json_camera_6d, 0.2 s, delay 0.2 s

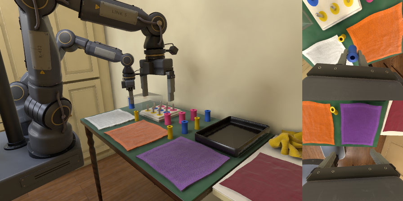R 21 -19 639, 6 96 27, 70 15 -70, 110. L -109 1 1037, 7 96 27, 14 26 -96, 31. Base. Camera 412, -7 -96 -27
{"right": {"position": [0.021, -0.019, 0.639], "rotation": [0.711, -0.231, 0.665, 0.701, 0.147, -0.698], "gripper": 0.110}, "left": {"position": [-0.109, 0.001, 1.037], "rotation": [0.987, -0.101, 0.121, 0.143, 0.255, -0.956], "gripper": 0.031}, "base": [0.000, 0.000, 0.000]}

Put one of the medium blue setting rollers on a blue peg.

{"right": {"position": [0.021, -0.019, 0.638], "rotation": [0.711, -0.231, 0.664, 0.700, 0.147, -0.698], "gripper": 0.110}, "left": {"position": [-0.109, 0.001, 1.036], "rotation": [0.987, -0.102, 0.121, 0.143, 0.256, -0.956], "gripper": 0.028}, "base": [0.085, -0.018, -0.105]}
